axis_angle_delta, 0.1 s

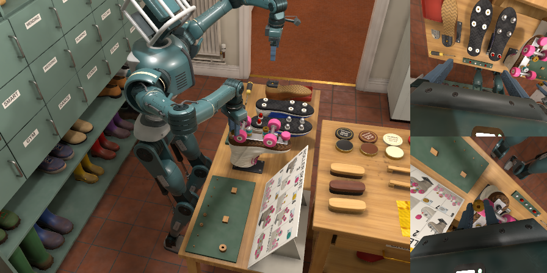R 370 -155 275, 0 0 -100, -77 64 0, 24. L 472 222 435, 0 0 -100, 0 -100 0, 110. Base. Camera 624 -1265 1257, -24 71 -66, 96 27 -7

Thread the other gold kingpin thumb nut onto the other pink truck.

right position: 2.1 4.2 1.3; rotation: 0.06 -0.04 1.00 0.9; gripper: 0.0
left position: 0.0 0.0 0.0
